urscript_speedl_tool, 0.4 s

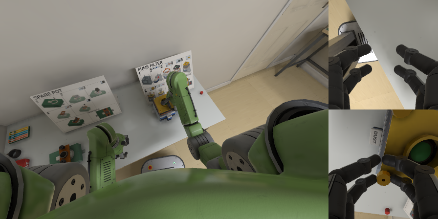R 57 695 371, 0 100 0, -61 0 79, 1, tips 18 -11 144, 18 6 143, -18 18 147, -18 -18 147. L -219 677 108, 0 100 0, 2 0 100, 37, tips 19 26 146, 18 -26 147, -18 -26 147, -18 26 147. Base. Camera 857, 0 89 45, 100 0 0

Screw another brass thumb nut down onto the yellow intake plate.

speedl(in_tool([0.000, 0.001, 0.000, 0.01, 0.00, 0.04]), a=5) # right
rq_move(255) # right
set_thumb([0.000, 0.027, -0.011]) # right
set_index([0.000, -0.036, -0.017]) # right
set_middle([0.000, -0.038, -0.015]) # right
set_ring([0.000, 0.040, -0.015]) # right
speedl(in_tool([0.000, 0.000, 0.000, 0.00, 0.00, 0.00]), a=5) # left
rq_move(180) # left
set_thumb([0.000, 0.000, 0.000]) # left
set_index([0.000, 0.000, 0.000]) # left
set_middle([0.000, 0.000, 0.000]) # left
set_ring([0.000, 0.000, 0.000]) # left
set_base([0.000, 0.000, 0.000])
